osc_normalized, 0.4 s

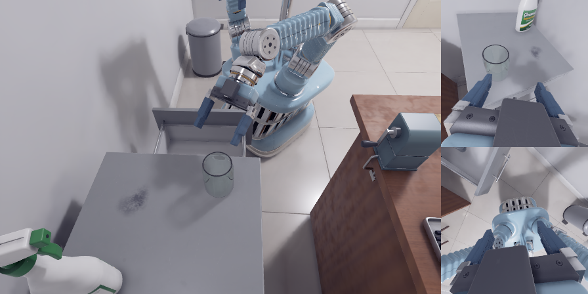R 312 15 506, 0 0 -100, 0 -100 0, 94. L 701 391 436, 80 21 -57, 26 -97 0, 94. Camera 932 699 877, -37 -48 -79, -76 65 -4

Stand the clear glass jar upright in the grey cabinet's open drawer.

[0.000, 0.000, 0.000, 0.000, 0.000, 0.000, -1.00, 0.134, 0.294, -0.167, -0.016, 0.032, 0.150, -0.99]
